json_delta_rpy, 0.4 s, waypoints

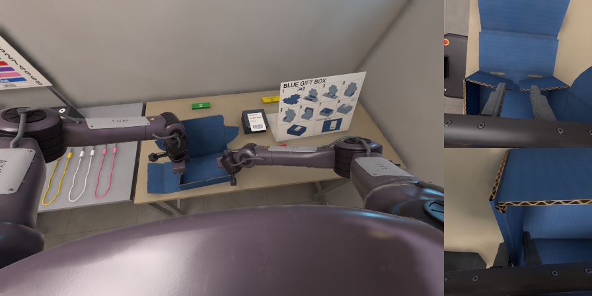R 479 -86 39, 52 -4 -85, -8 99 -10, 15. L 438 138 79, 2 14 -99, 100 7 3, 39. Base. Camera 121 -9 776, 49 -6 -87, -13 -99 0

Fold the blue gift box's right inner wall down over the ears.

{"right": {"position": {"x": 0.7, "y": -3.1, "z": -11.3}, "rotation": {"roll": -0.6, "pitch": 0.0, "yaw": -0.6}, "grip": 0.09}, "left": {"position": {"x": -4.6, "y": 1.6, "z": -7.7}, "rotation": {"roll": 0.1, "pitch": 0.3, "yaw": -0.2}, "grip": 0.36}, "base": {"forward": 0.0, "left": -0.1, "turn_left": 0.0}}
